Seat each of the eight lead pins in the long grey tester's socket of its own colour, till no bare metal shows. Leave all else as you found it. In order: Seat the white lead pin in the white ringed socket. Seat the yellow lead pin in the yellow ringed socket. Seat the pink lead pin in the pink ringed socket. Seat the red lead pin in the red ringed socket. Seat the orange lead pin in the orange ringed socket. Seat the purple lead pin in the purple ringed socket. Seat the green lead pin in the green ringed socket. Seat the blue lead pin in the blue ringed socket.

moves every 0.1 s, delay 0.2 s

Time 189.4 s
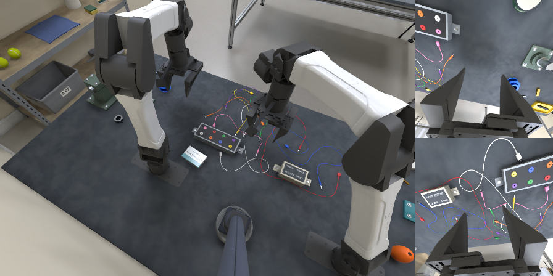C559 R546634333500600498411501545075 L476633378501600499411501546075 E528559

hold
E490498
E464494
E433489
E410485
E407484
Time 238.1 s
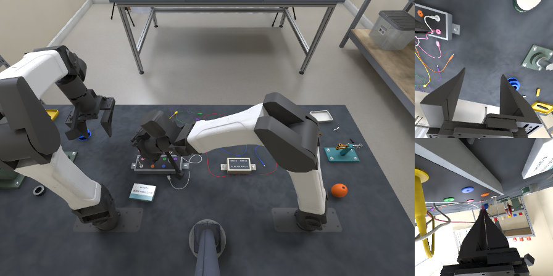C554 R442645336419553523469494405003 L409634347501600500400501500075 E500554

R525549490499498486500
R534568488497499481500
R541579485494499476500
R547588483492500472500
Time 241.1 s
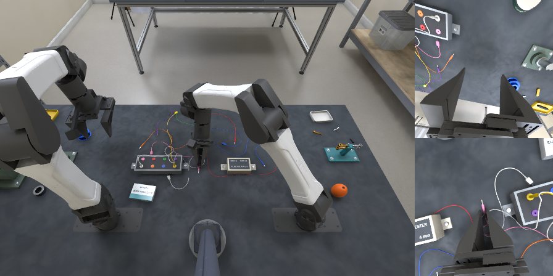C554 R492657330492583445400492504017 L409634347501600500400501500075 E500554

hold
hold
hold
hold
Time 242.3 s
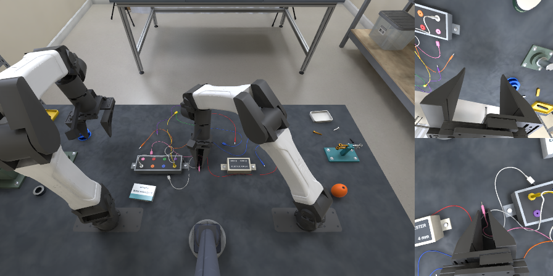C554 R492657330492583445400493504017 L409634347501600500400501500075 E500554

hold
hold
hold
hold
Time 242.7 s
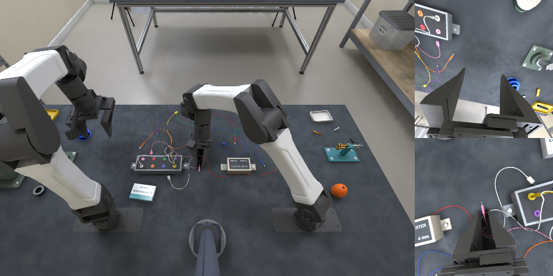C554 R492657330492583444400493504017 L409634347501600500400501500075 E500554

hold
hold
hold
hold
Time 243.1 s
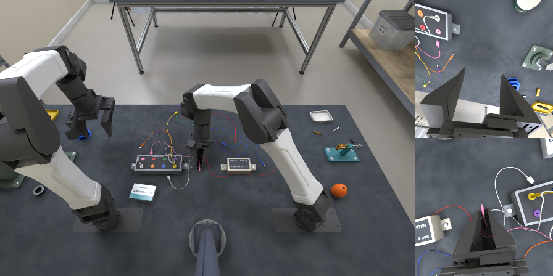C554 R492657330492583444400493504017 L409634347501600500400501500075 E500554

hold
hold
hold
hold
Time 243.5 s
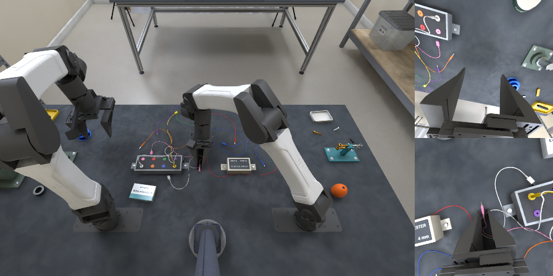C554 R492657330492583444400493504017 L409634347501600500400501500075 E500554

hold
hold
hold
hold
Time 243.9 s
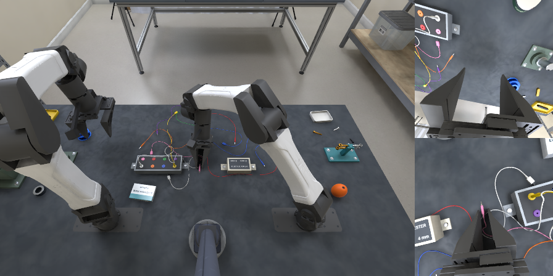C554 R492657330492583444400493504017 L409634347501600500400501500075 E500554

hold
hold
hold
hold
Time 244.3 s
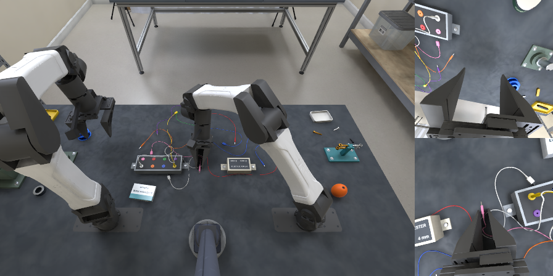C554 R492657330492583444400493504017 L409634347501600500400501500075 E500554

R500499500499502500500
R501494499500503501497
hold
R502497498
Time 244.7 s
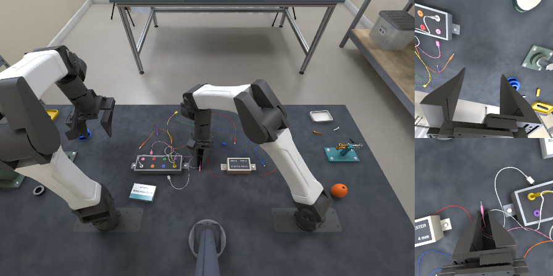C554 R492657330491583444400492505015 L409634347501600500400501500075 E500554

R501503499499502500500
R502509499498502498500
R503514500500501497500
R504518501501500497493
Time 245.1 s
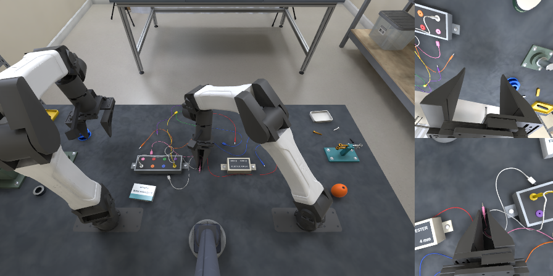C554 R493657329490582443400493506014 L409634347501600500400501500075 E500554

R505520503502499497493
R505521502502499497494
hold
hold
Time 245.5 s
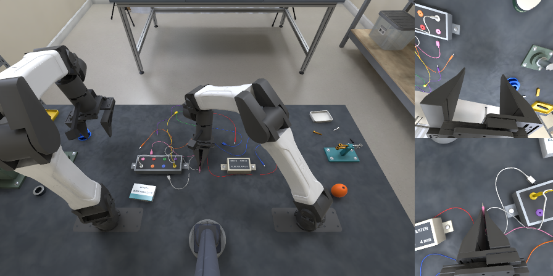C554 R493658329491582443400493507003 L409634347501600500400501500075 E500554

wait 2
R502499502504498501500
R499478501506497505500
R497460504511495509500
R494445506516493513500
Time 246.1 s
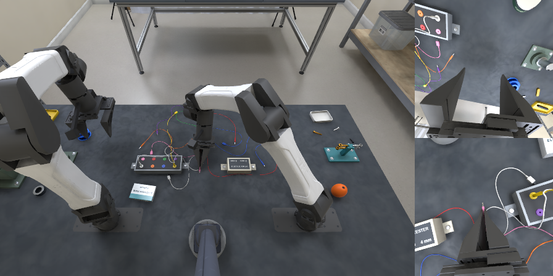C554 R492656329489582443401492507003 L409634347501600500400501500075 E500554

R488436505521488517500
R480437504526483520500
R469459504528476520500
R460484504529471517500
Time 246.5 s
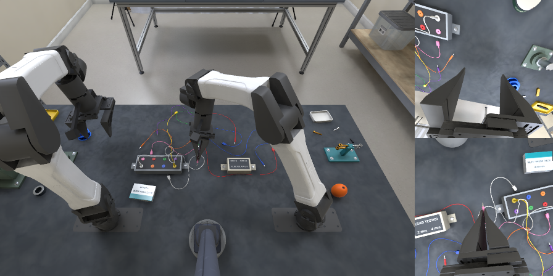C554 R489639330481589459403475492003 L409634347501600500400501500075 E500554

R455498505531470517500
R455499505532471519500
R455501506533473520500
R454499506534474522500
